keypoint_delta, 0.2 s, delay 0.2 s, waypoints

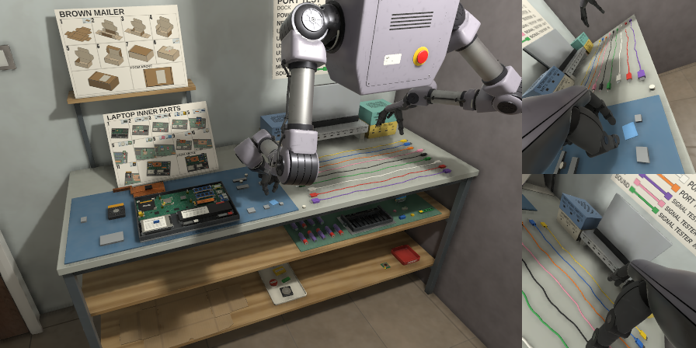R 557 641 1456, 0 100 0, -58 0 81, 96, tips 15 -12 123, 26 105 124, 5 106 125, -16 106 122, -40 102 103. L 35 759 1144, -1 100 0, -66 -1 -75, 7, tips 15 -30 124, 22 -62 126, 5 -44 74, -11 -40 66, -27 -37 60. Base. Camera 814, 0 52 86, 100 0 0

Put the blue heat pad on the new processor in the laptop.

R500500499499499500499499500t500500500i500500500m500500500r500500500 L504504500497500497503500503t500501500i500500499m500500499r500500499l500500500 B500500500
